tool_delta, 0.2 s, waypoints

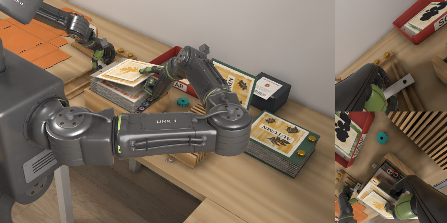R -23 699 1068, -78 16 60, 16 99 -6, 2, tips 15 37 124, 23 54 125, 6 53 125, -10 43 56, -22 42 51. L -175 840 1318, 0 100 0, -59 0 -81, 18, tips 17 -23 107, 17 -70 107, 6 -44 74, -10 -40 66, -21 -40 59. Base. Camera 1632, 4 62 79, 100 -7 0

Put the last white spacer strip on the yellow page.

R501502500500500500498t500515494i499493497m500492496r500499500l501499501 L500500501500500500500t501501500i500500500m500500500r500500500l500500500 B500500500
